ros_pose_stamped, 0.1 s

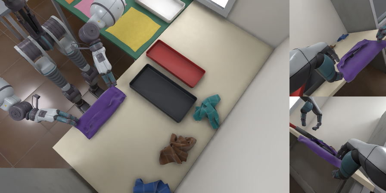R 331 -223 -1, 67 31 -67, 61 28 74, 56, tips 21 20 153, 30 96 155, 5 96 155. L 358 57 86, 29 -11 -95, -90 32 -31, 45, tips 21 -25 153, 30 -91 154, 6 -91 155. Base. Camera 784 -165 1047, -21 27 -94, 78 63 0
right_pose: {position: {x: 0.3305, y: -0.2228, z: -0.0011}, orientation: {x: 0.492, y: 0.770, z: 0.342, w: 0.217}}
right_gripper: {position: 0.0561}
right_thumb: {thumb_x: 0.0209, thumb_y: 0.0196, thumb_z: 0.1531}
right_index: {index_x: 0.0301, index_y: 0.0963, index_z: 0.1547}
right_middle: {middle_x: 0.0054, middle_y: 0.0959, middle_z: 0.1547}
left_pose: {position: {x: 0.3583, y: 0.0573, z: 0.0858}, orientation: {x: -0.569, y: 0.807, z: -0.132, w: 0.087}}
left_gripper: {position: 0.0449}
left_thumb: {thumb_x: 0.0213, thumb_y: -0.0252, thumb_z: 0.1532}
left_index: {index_x: 0.0300, index_y: -0.0905, index_z: 0.1545}
left_middle: {middle_x: 0.0060, middle_y: -0.0905, middle_z: 0.1548}
base: {forward: 0.0000, left: 0.0000, turn_left: 0.000}

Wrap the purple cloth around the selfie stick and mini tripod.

right_pose: {position: {x: 0.3387, y: -0.2226, z: -0.0011}, orientation: {x: 0.492, y: 0.771, z: 0.342, w: 0.217}}
right_gripper: {position: 0.0557}
right_thumb: {thumb_x: 0.0211, thumb_y: 0.0204, thumb_z: 0.1539}
right_index: {index_x: 0.0301, index_y: 0.0965, index_z: 0.1547}
right_middle: {middle_x: 0.0054, middle_y: 0.0961, middle_z: 0.1547}
left_gripper: {position: 0.0452}
left_thumb: {thumb_x: 0.0215, thumb_y: -0.0249, thumb_z: 0.1532}
left_index: {index_x: 0.0300, index_y: -0.0902, index_z: 0.1544}
left_middle: {middle_x: 0.0060, middle_y: -0.0906, middle_z: 0.1547}
base: {forward: 0.0000, left: 0.0001, turn_left: 0.000}
